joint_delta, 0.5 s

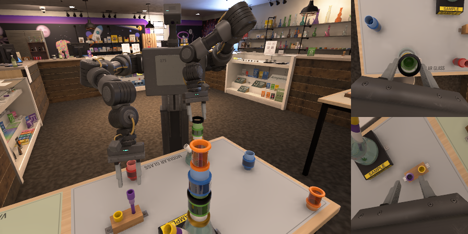R joints 92 16 -104 61 -63 -5 -51, 726 -186 150, 35 4 -93, 11 -99 0, 48. L joints 121 3 -113 130 -67 -1 46, 424 84 234, 30 7 -95, 21 -98 0, 56. Torso joints 764. Base. Camera 1200 -55 561, -92 4 -38, 6 100 -3

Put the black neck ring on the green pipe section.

R500500500499500501499500 L456487475491498450503490 B500500500
